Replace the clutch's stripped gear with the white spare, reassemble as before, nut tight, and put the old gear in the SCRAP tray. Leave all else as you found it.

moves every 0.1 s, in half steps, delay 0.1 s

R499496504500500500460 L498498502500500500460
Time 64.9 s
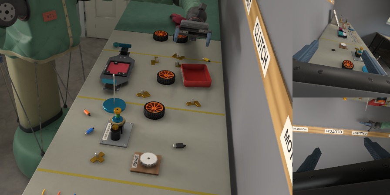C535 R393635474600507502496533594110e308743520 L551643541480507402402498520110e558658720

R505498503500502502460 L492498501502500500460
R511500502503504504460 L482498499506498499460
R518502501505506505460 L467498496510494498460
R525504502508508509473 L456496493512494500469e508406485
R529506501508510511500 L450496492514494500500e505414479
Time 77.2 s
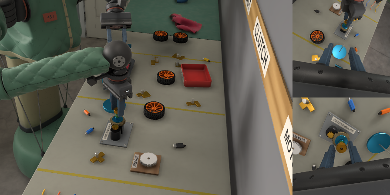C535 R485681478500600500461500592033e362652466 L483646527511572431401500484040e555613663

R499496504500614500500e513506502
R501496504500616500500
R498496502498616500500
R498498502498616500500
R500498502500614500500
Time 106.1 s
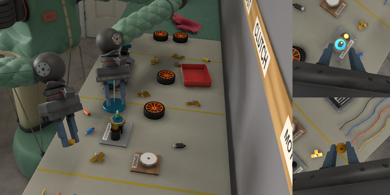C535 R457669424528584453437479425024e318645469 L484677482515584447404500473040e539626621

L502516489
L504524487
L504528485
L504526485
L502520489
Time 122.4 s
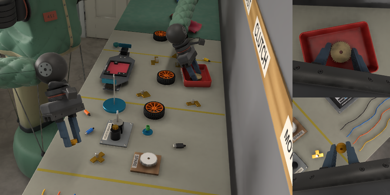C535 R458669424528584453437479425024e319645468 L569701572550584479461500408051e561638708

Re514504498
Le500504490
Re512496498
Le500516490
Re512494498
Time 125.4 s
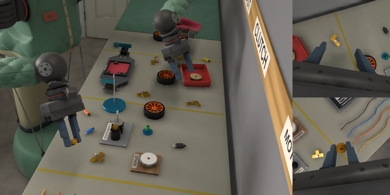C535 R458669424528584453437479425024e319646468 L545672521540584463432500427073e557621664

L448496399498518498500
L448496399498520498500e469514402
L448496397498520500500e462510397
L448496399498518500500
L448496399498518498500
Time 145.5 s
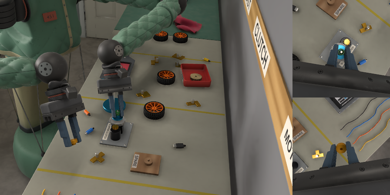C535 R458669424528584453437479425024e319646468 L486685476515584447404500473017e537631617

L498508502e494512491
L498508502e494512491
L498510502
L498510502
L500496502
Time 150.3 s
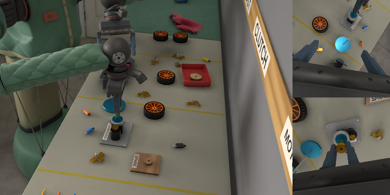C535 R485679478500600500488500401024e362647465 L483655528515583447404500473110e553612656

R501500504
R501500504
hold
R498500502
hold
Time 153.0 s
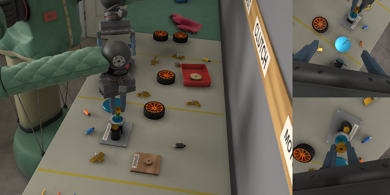C535 R485681478500600500404500472024e362649465 L483655528515583447404500473110e553612656

R500500502500616500500
R501500504500614500500
R501498504500614500500
R500498502500614500500
R500500502500616498500
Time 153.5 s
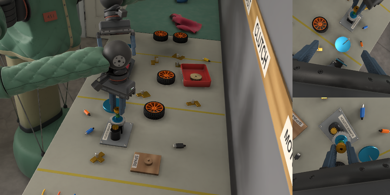C535 R485681478500600500427500569024e362650465 L483655527515583447404500473110e553612655

R500498502500614498500e506506501
R500498502500616500500
R500498502500616500500
R500498502500616498500
R500500502500614498500
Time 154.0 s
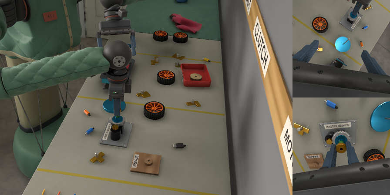C535 R485681478500600500521500598024e362651466 L483655528515583447404500473110e553612656

R500500502500616500500
R500498502500616500500e506506501
R500498502500614498500
R500498502500618500500
R500498502500618500500
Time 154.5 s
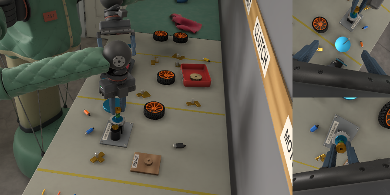C535 R485681478500600500594500533024e363652466 L483655528515583447404500473110e553612656

R500498502500616498500
R500498502500612500500
R500498502500610500500e506506501
R500498502500604498500
R500498502500584500500
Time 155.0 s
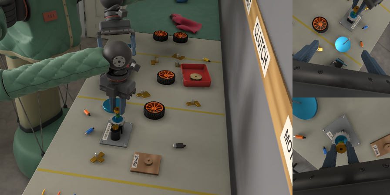C535 R485681478500600500577500437024e363653466 L483655528515583447404500473110e553612656

R498498502500560500500
R500498502498532500500
R498498502498512500500
hold
hold
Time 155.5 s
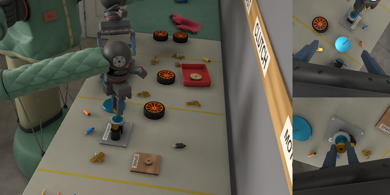C535 R485681478500600500549500413024e363654466 L483655528515583447404500473110e553612656

R498496502500500500500
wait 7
R498496502500496500510
R498498502500478500509
R498498502500456500500
R500498502500428500500
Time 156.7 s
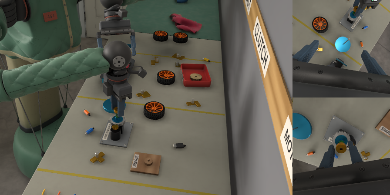C535 R485682478500600500561500421033e363654466 L483655528515583447404500473110e553612655

R501496504498408500500
R501496504498394498500
R501496504500388500500
R498496502500388500500
R500496502500384500500e508498501
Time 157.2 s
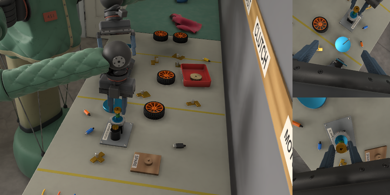C535 R485681478500600500600500501033e363653466 L483655528515583447404500473110e553612656

R498498502500384500500
R501496504500386500500
R501496504500386500500
R500496502500384500500
R498496502500384500500e508498501
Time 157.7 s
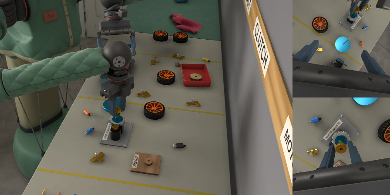C535 R485682478500600500550500586033e363652466 L483655528515583447404500473110e553612656

R498494502500384498500
R501494504500384498500
R501498504498384500500
R500498502498384500500
R498496502500384500500
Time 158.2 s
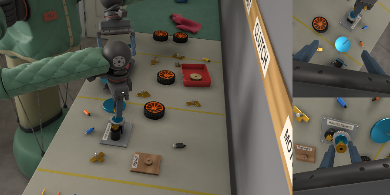C535 R485682478500600500451500587033e362651466 L483655528515583447404500473110e553612656

R498496502500384500500e510494500
R499496504500386500500
R500496502500386500500
R500496502500388500500
R500496502498386500500
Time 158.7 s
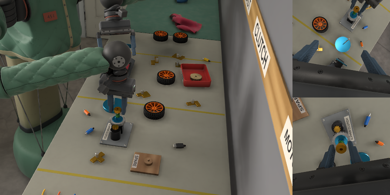C535 R485681478500600500400500503033e362650465 L483655528515583447404500473110e553612656

R499496504498384500500
R499496504500386500500
R501496504500384500500
R500496502500390500500e508498501
R500496502500396500500
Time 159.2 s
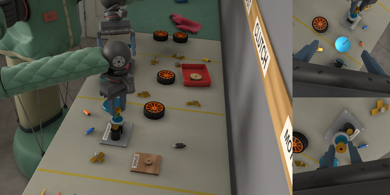C535 R485681478500600500446500416033e362649465 L483655528515583447404500473110e553612656

R498496502500418500500
R499496504498442500487
R501496504498488500500
R501496504500530500500
R500498502500568500500
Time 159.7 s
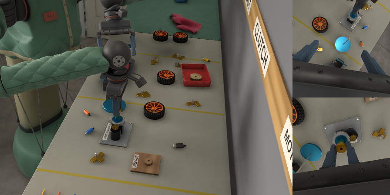C535 R485681478500600500475500403025e362649465 L483655528515583447404500473110e553612656

R500498502500594500500
R500498502500606500495e508502501
R500498502500612500500
R500498502500614500500
R500498502500614498500
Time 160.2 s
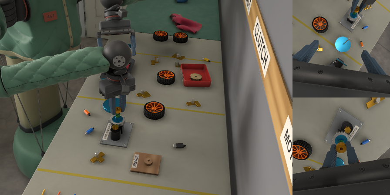C535 R485681478500600500407499462024e362649465 L483655528515583447404500473110e553612656

R500498502500616498500
R500498502500616500500
R500498502500616498500
R500498502500618498500
R500498502500614498500e506506501
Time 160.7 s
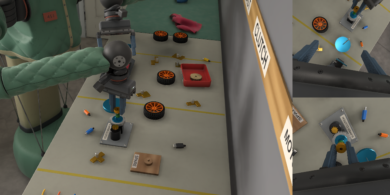C535 R485681478500600500421500561024e362651465 L483655528515583447404500473110e553612656

R498498502500614498500
R498498502500616498500
R498498502500614500500
R498498502500614500500
R498498502500616500500e508502501
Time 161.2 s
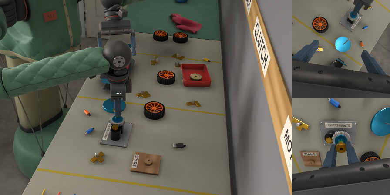C535 R485681478500600500501500600024e362651466 L483655528515583447404500473110e553612656

R498498502500614500500
R498498502500614500500
R498498502500616500500
R498498502500616500500
R498498502500616500500
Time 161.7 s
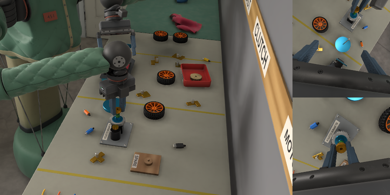C535 R485681478500600500591500542024e362652466 L483655528515583447404500473110e553612656

R499498504500616500500
R501498504500616500500
R501496504500614500500
R501496504500610500500
R500498502500600500500e506504501
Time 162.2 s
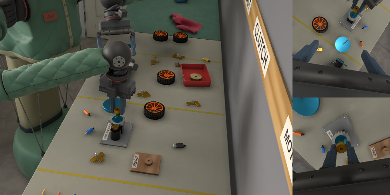C535 R485681478500600500583500444024e363654466 L483655528515583447404500473110e553612656

R500496502500582500500
R500496502500562500500
R500496502500534500500
hold
hold
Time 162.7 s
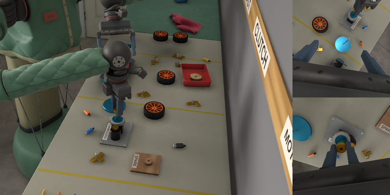C535 R485681478500600500549500413024e363654466 L483655528515583447404500473110e553612656

R500496502500478500510
R500496502500454500500
R500496502500428500500
R501496504500408500500
R499496504500394500500
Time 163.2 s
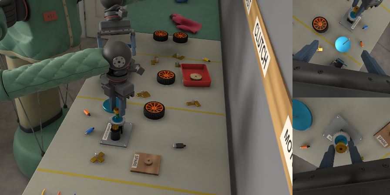C535 R485681478500600500583500444034e363653466 L483655528515583447404500473110e553612656

R499496504500386500500
R498496502498384500500
R500498502498386500500e508498501
R500498502500384500500
R501496504500384500500
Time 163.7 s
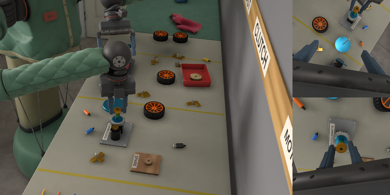C535 R485682478500600500591500542034e363652466 L483655528515583447404500473110e553612656

R499496504500386500500
R498496502500384500500
R498496502500386500500e508498501
R500494502500386500500
R501494504500386500500
